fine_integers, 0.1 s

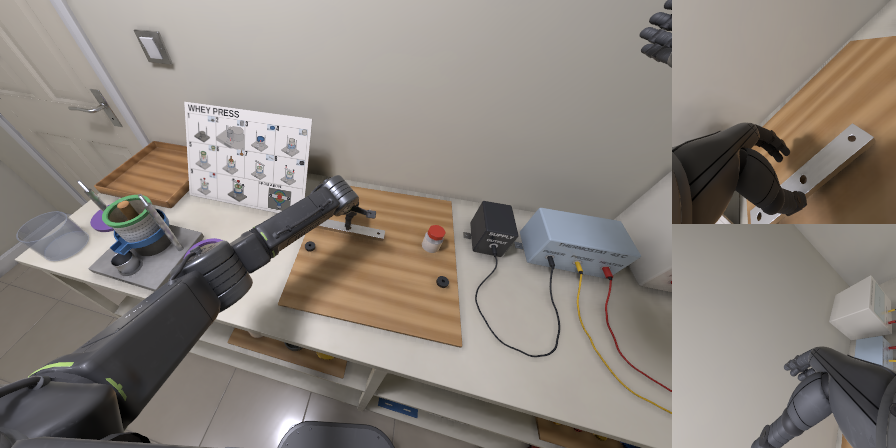R 518 -313 1444, 96 29 0, 28 -90 -33, 81, tips 13 -10 103, 18 89 104, 3 90 105, -11 90 102, -24 88 86. L 650 -11 923, 0 0 -100, -98 20 0, 46, tips 12 -10 105, 20 -68 105, 6 -69 105, -8 -34 56, -18 -33 50. Base. Camera 132 2 1493, 66 4 -75, 5 -100 0
51825,-31254,144367,-19513,372,-18634,8060,1253,-1037,10329,1775,8900,10427,330,8963,10528,-1055,8991,10217,-2364,8786,8575,64959,-1143,92340,-19825,24366,-11,4553,1243,-1037,10456,2012,-6839,10504,567,-6862,10517,-840,-3417,5563,-1770,-3314,4970,0,0,0

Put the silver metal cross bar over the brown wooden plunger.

51821,-31260,144366,-19512,360,-18647,8060,1252,-1034,10330,1776,8898,10428,329,8961,10529,-1056,8989,10218,-2364,8784,8576,64971,-1052,91300,-19822,24363,-7,4543,1246,-1025,10456,2010,-6855,10505,564,-6876,10519,-842,-3414,5517,-1744,-3317,4983,-3,1,2
